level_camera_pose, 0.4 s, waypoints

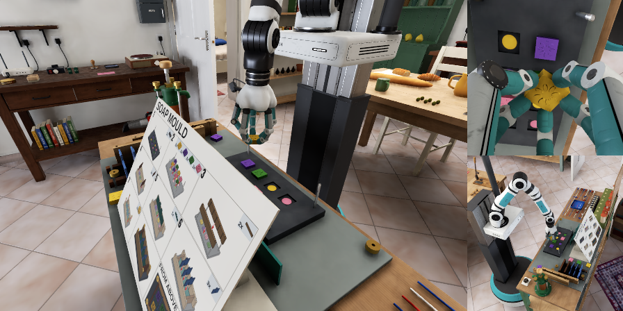R 55 299 598, -2 100 1, 96 2 -28, 32, tips 0 -24 146, 24 -8 146, 14 19 146, -15 20 145, -23 -7 146. Base. Camera 441, 0 52 86, 100 0 0
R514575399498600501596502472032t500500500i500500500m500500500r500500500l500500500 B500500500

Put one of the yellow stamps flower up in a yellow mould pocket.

R524584381498600500599502513018t500507497i486504493m494492495r508494496l511500495
